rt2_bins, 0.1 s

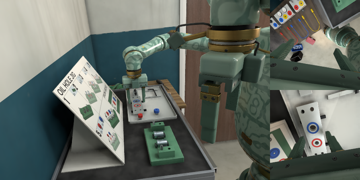R 540 -256 1001, 0 0 -100, -100 0 0, 57. L 417 272 1204, 1 0 -100, -71 -70 0, 110. Base. Camera 577 545 1388, -4 -92 -39, -99 8 -9

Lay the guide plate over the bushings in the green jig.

0 128 128 124 128 128 128 123 128 128 128 128 128 128 0 128 128 128
